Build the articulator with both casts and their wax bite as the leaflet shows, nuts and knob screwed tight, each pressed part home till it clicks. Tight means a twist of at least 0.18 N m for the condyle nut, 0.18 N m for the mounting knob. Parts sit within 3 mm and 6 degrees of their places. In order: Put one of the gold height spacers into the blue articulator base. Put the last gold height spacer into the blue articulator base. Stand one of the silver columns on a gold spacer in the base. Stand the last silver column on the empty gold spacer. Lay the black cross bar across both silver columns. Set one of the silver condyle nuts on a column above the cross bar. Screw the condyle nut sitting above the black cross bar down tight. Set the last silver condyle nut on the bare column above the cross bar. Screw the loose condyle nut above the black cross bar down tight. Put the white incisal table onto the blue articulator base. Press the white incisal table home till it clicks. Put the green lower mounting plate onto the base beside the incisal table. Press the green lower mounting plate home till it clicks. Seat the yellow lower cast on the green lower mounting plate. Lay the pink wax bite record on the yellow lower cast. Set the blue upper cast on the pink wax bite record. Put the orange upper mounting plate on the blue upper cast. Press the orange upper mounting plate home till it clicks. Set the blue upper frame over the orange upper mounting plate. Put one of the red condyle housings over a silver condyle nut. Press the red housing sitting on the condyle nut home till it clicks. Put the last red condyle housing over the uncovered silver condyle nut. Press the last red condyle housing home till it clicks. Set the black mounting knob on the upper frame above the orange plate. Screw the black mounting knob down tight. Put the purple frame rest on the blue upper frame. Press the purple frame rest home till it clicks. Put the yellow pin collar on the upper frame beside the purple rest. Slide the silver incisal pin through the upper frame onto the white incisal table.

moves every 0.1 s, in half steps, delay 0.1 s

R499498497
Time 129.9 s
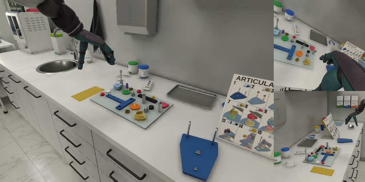C528 R459550407500600500584500554096t515488623i521606624m504606625r487607622l472604602e388463324

B504501505
B515505516
B529511532
B543516546
B552520557
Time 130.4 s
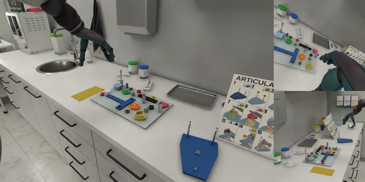C528 R457549422500600500580500561096t515488623i521606624m504606625r487607622l472604602e394463334

B556522562
B555522562
B551520557
B543517548
B531512534
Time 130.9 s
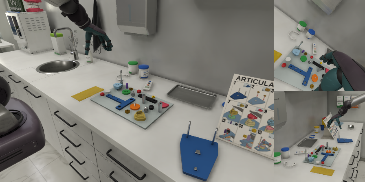C528 R448550460500600500566500575096t515488623i521606624m504606625r487607622l472604602e402463359

B516506518
hold
hold
hold
hold
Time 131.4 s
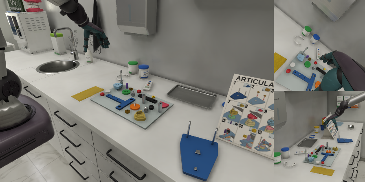C528 R444549468500600500563500578096t515488623i521606624m504606625r487607622l472604602e404462367

hold
hold
hold
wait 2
Ri501500500r500489501l500498501
Ri502500500m501500500r500458494l502476507
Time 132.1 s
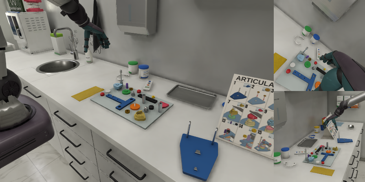C528 R445549469500600500563500578096t515488623i521606624m504606625r487606622l472604602e404463368

Ri502500500m502500500r502437467l506446496
Rm502500500r503449447l507439468
Rr502476456l505461455
Rr501496479l501489465
Rl500501483
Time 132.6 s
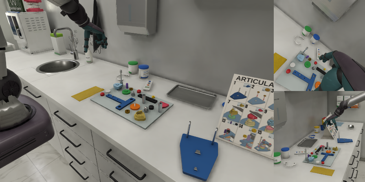C528 R445549469500600500563500578096t515488623i523606624m506606625r490540574l479538577e404463368

Rr500500498
R500504497r500501496l501500497
R500516497e500518500
R500536497r500500498e500536500
R500554497r500500499e501552501
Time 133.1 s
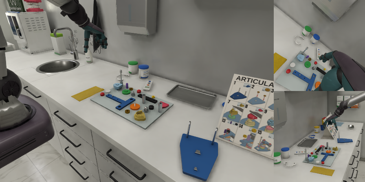C528 R445551469500600500563500578096t515488623i523606624m506606625r490540567l479539560e404464368

R500566497e501558504
R500566497e501558504
R502562496e500558503
R502556496e500558500
R502550496e500558497
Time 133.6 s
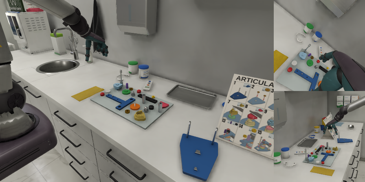C528 R445563469500600500563500578096t515488623i523606624m506606625r490540566l479539560e404475369

R500536497e498552494
R500520497
hold
hold
hold
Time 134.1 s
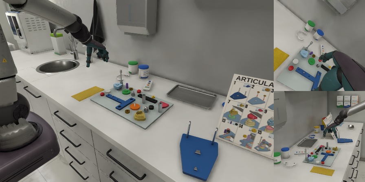C528 R445569469500600500563500578096t515488623i523606624m506606625r490540566l479539560e404482368

hold
R524512482500514500500t500510501i501486501m500489500
R550528463500530500500t500512501i501485501m500488500
R581550441500548500500t500513501i500487500m500488500
R602570428501562499500t500512500i500489500m500488500
R612586422500570497500t500513500i500488500m500488500
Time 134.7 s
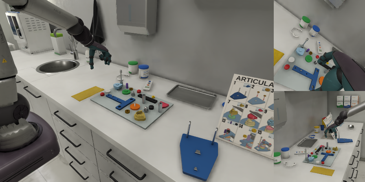C528 R450572465500600500572500570078t515499624i524591625m506595625r490540566l479539560e404482369

R614600420500576497500t500512500i500488500m500488500
R610612422500576497500t500511500i500495500m500488500
R602620428500578497500t500504500i500495500m500495500
R593630433502578496500t500503500m500495500
R581638441502578496500t500503500
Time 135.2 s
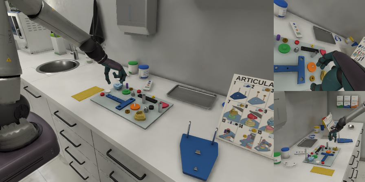C528 R473594449500600500597500523046t515516624i524576625m506577625r490540566l479539560e407487387

R567638452502572496500t500499500m500499500
R549626462500564497500t501514498i499492499m500493498r500501499l500500499
R531588475500544497500t500501500i500499500m500499500r500501500l500500499
R515550484t501516497i499493499m500492498r500500498l500500499
Rt499495501i500504501m500503501r500500501l500500501
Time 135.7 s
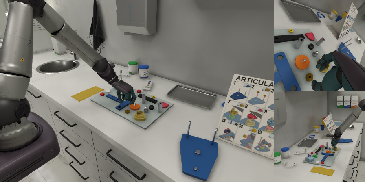C528 R484617442502600499598498483032t516524624i523570625m506572624r490540566l479539559e410498408

Ri500503500l500500501
Rt499492501r500500501
hold
hold
hold
R500498497
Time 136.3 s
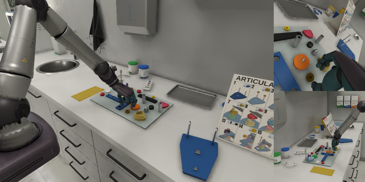C528 R485619441502600499598497479039t515520624i523574625m506574625r490540566l479539560e410500410

R500498494
hold
hold
R500498497
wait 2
R499528501t501503500i500499500m500498500l500500499
R500552503t501506499i500498500m500497499r500500497l500500498
R500562503t500503500i500499500m500499500r500500499l501500500
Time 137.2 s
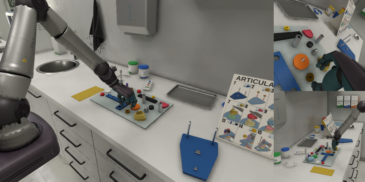C528 R485622441502600499598498479036t515522624i523573625m506573625r490540566l478539559e410502413

R499550501t500505500i500498500m500498500r500500498l501500499
R499530499503500500500t500497500i501500500m500500501r500500502l500500501
Rt500497500e507508507
Ri500501500l500500501
Rm500499499
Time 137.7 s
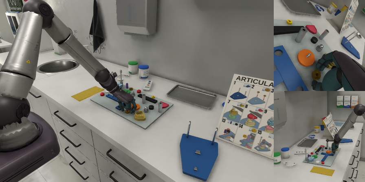C528 R485629442502600500598498479035t515522624i524572625m506572626r490540566l478539559e411506417

Rt500504500i499498500m500497499r500500499l500500499
Rt500503500i500497500r500500499l501500500
Ri500499500
Ri500498500r500500501l500500501
Rt500503500i500499500m500499500r500500499l500500499
Rt500499500i500501500m500501500r500500501l499500500
R500502497t500503500i500499500m500498500r500500499l500500499
R500506497t500499500m500500501r500500501l500500501
Ri500499500
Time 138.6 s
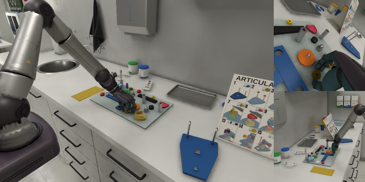C528 R485629442502600500598498479028t515526624i524570625m506569625r490540566l478539559e411507417

R500506497
Rt500498501
hold
hold
R500502497t500498501
R500500497t500503500i500496500m500494499
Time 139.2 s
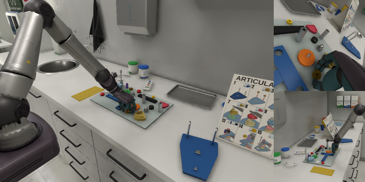C528 R485629442502600500598498479028t515525624i524569625m506569626r490540566l478539560e412506417

R500498497t500504500
Rt500505500i500496500m500494500
Rt500505500i500496500
R500500497t500503499i500499500m500499499r500500499l501500499
Rt500506498i500499499m500498498r500500497l501500498
Rl501500497
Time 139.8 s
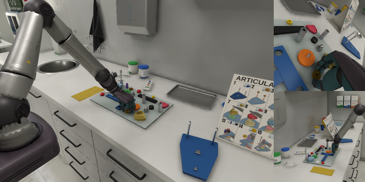C528 R485629442502600500598498479022t515527625i524564625m506564625r490540566l479539559e411506417

Rt500508499i500498500m500496499r500500497
Rt500507499i500497500r500500497l500500497
Rr500500497
Rm500495499l500501498
Rt500506499i499498500m500496499r500501498
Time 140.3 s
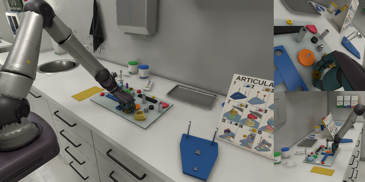C528 R485629442502600500598498479021t515528625i524564625m506564625r490540561l479539555e411506417

Rt500505499i499499500l500501499
hold
R500496497r499501500
R502488496l500500501
R509458492
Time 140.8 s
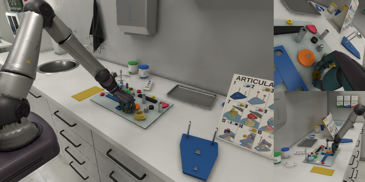C528 R485628442502600500598498479021t515528625i523564626m506564626r490541560l478540554e411506417

R521426484
R553400463
R586390443
R617398421
R636412409
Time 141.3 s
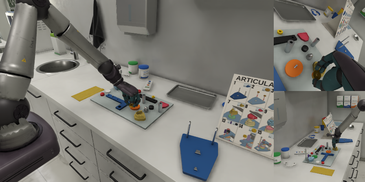C528 R496612435502600500598498479021t515528625i523564626m506564626r490541560l478540555e416497404

R646430402t500506498i500498499l501500499
R652444397
R655454394t500505499
R657462393i500499500
R658468395e601520442
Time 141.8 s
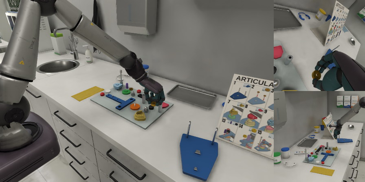C528 R525601416502600500598498479021t515527624i524564625m506564626r490541560l479540554e432495392

R658474395l500500501e606528438
R658480392e609536436
R658486392t500506499e609546433
R658492392i500498499m500496498l501500500e610558432
R657498393r500500499l501500499e609570430
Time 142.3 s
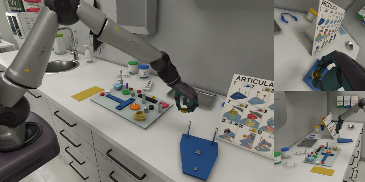C528 R555597397502600500598498479021t515528625i524564625m506564626r490542560l478540555e452502380

R646504400t500507498e605578434
R627510411e591578443
R586508437e563560460
R546506464e534536478
Re513514491
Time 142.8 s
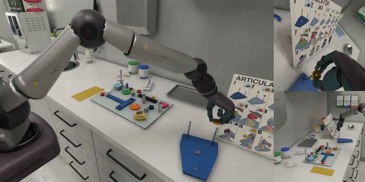C528 R578599381502600500598499479021t515528624i524564625m506564625r490541559l479540554e468515370

Rt500504499
hold
Rt500505499i500499500r500500501
Rl500500501
hold
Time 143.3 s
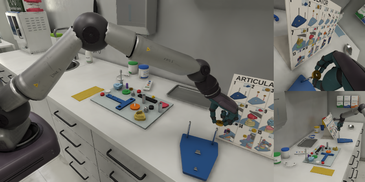C528 R579599381502600500598498479021t515527624i524564625m506564625r490541560l479540554e469515369

R496496501
R494496502
hold
hold
hold
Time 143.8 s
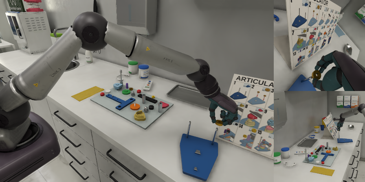C528 R579599381502600500598498479021t515528624i524564625m506564625r490541560l478540555e468515370

hold
R496514498503500497500
R494532500506500498500
R494540500
R496540498
R497548500
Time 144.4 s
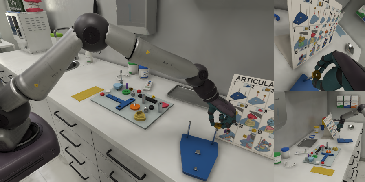C528 R578604381503600502598497479021t515528624i524564625m506564625r490541560l478540555e469516370

R497564500
R497578500
R497584500
R497586500
R497582500
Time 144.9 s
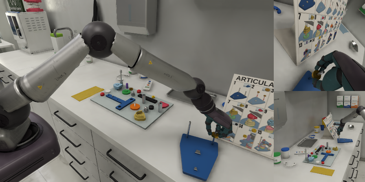C528 R578618381503600503598498479021t515527624i524564625m506564625r490541560l478540555e473522372

R496564498
R497542500
R497520500
hold
hold
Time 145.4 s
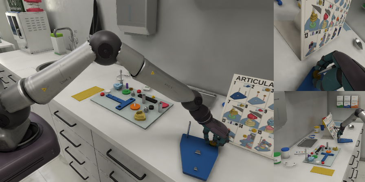C528 R578627381503600503598498479021t515527624i524564625m506564625r490541560l478540555e476527374

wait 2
Rt501503500m500498500
Rt500501500i500500501m500499500
Rt500498500i500502500m500502500
Rt500496500i500505500m500504500
Rt500492500i500508500m500509500r500500501l500500501
Rt500494500i500507500m500508500r500500502l500499502
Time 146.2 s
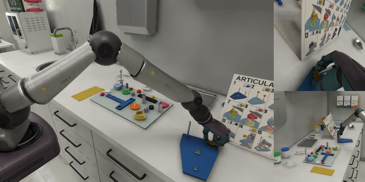C528 R578627381503600503598497479027t515525625i524567625m506567625r490541560l478540555e476527374

Rm500505500l501499503
Rt500499500r500500502l501499503
Rr500500502
Rr500500502l500500502
R499478499r500500502
R499440499t500501500
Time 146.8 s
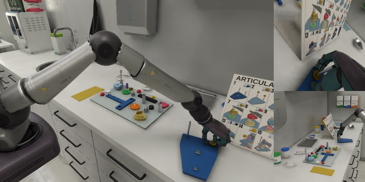C528 R578627381503600503598498479038t515520625i524573625m506573625r490541564l479539559e476527374

R499394499r500499501
R497356500r500499501
R482354519e451428484
R457376557500496500500
R431414594500494500500t500499500i500502500m500501500
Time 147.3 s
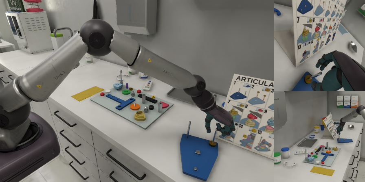C528 R577607382503600503598497479037t515521625i524573625m506573625r490540566l478539560e468515371

R412446624500490500500
R401470636499490501500
R397484640497490500500
R395494644497488500500
R395500644499488499500
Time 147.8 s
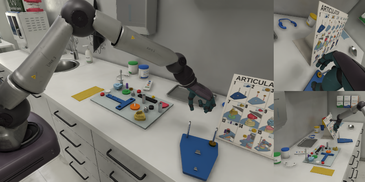C528 R561598406503600502599497485040t515520625i524575625m506574625r490540566l478539560e455506384

R395504644500488500500e441484563
R395506644500488500500
R395508644499488501500
R395510644499488501500
R397512643499490501500
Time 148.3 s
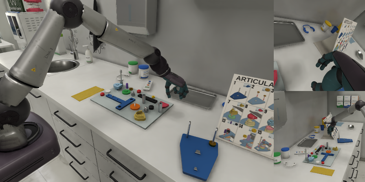C528 R543599432504600502600497492040t515520625i524575625m506574625r490540566l478539560e445503394

R397516643499490501500
R397518643499490501500
R397520643500488500500
R397522643500488500500e462530560
R398526641500488500500
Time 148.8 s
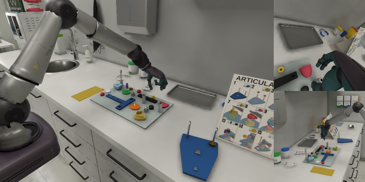C528 R521602462503600501600497500040t515520625i524575625m506574625r490540566l478539560e434507409

R398530641499488501500
R398534638499488501500
R398538638499488501500
R400544637500488500500
R406552629500490500500
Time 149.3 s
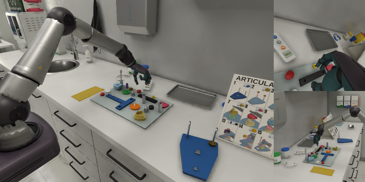C528 R501608490502600500600498508040t515520625i524575625m506574625r490540566l478539560e427517422

R417560614500490500500
R435554587
R460536551
hold
hold
